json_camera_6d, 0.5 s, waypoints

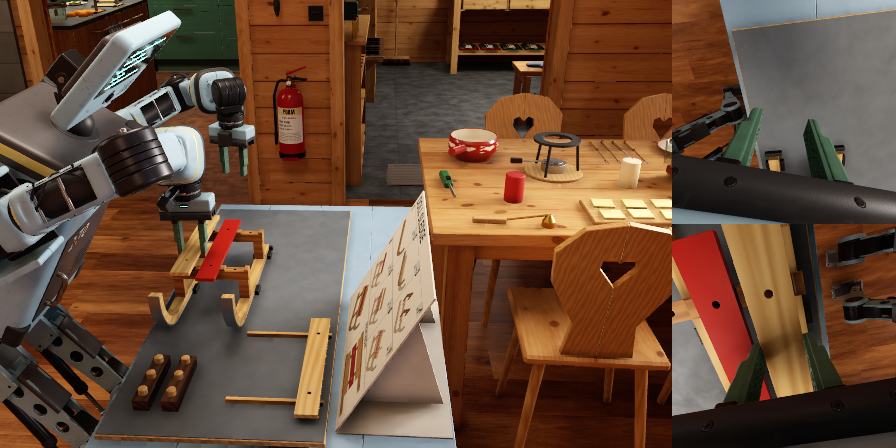R -315 52 1460, 3 93 38, -100 1 7, 39. L -268 -143 1761, 1 91 41, 92 16 -36, 44. Base. Camera 777, -1 -91 -42
{"right": {"position": [-0.315, 0.052, 1.460], "rotation": [-0.058, 0.377, -0.924, -0.998, 0.006, 0.065], "gripper": 0.039}, "left": {"position": [-0.268, -0.143, 1.761], "rotation": [0.394, -0.385, 0.835, 0.919, 0.156, -0.362], "gripper": 0.044}, "base": [0.000, 0.000, 0.000]}

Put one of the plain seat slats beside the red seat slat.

{"right": {"position": [-0.314, 0.058, 1.463], "rotation": [-0.058, 0.378, -0.924, -0.998, 0.005, 0.065], "gripper": 0.029}, "left": {"position": [-0.268, -0.143, 1.761], "rotation": [0.394, -0.385, 0.835, 0.919, 0.156, -0.362], "gripper": 0.044}, "base": [0.000, 0.000, 0.000]}
